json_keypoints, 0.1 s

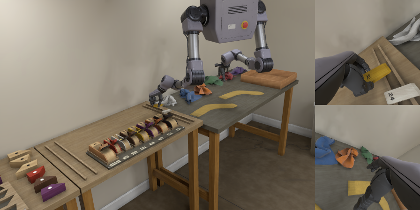R 330 -196 1021, 7 -13 -99, 94 -32 11, 96, tips 15 -12 123, 26 105 124, 5 106 125, -16 106 122, -40 102 103. L 295 380 924, -2 8 -100, -86 -50 -2, 25, tips 14 -27 123, 22 -67 125, 5 -67 125, -12 -41 57, -28 -40 51. Base. Camera -1446 1015 1698, 87 -32 -39, -37 -93 -6
{"right": {"points": [321.6, -180.3, 1140.1, 275.8, -176.9, 1015.0, 384.8, -214.3, 1027.8], "thumb": [15.0, -12.1, 123.1], "index": [25.9, 105.4, 124.4], "middle": [5.0, 106.3, 125.3], "ring": [-16.1, 106.2, 121.7], "little": [-39.7, 102.0, 103.2]}, "left": {"points": [296.8, 370.5, 1043.6, 275.1, 368.2, 923.4, 314.0, 391.0, 924.4], "thumb": [14.2, -26.8, 123.4], "index": [22.2, -66.8, 125.0], "middle": [5.0, -67.2, 124.5], "ring": [-11.6, -41.4, 56.7], "little": [-27.6, -39.5, 51.2]}, "base": [0.0, 0.0, 0.000]}

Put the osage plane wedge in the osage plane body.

{"right": {"points": [321.6, -180.5, 1140.4, 275.8, -177.1, 1015.3, 384.9, -214.5, 1028.2], "thumb": [15.0, -12.0, 123.1]}, "left": {"points": [267.4, 383.2, 1057.5, 248.7, 391.6, 938.3, 272.4, 410.2, 939.7], "thumb": [21.9, -73.9, 97.1], "index": [20.3, -40.4, 114.5], "middle": [5.0, -41.4, 111.6], "ring": [-11.6, -42.3, 55.9], "little": [-27.4, -39.6, 51.1]}, "base": [-0.1, 0.2, 0.000]}
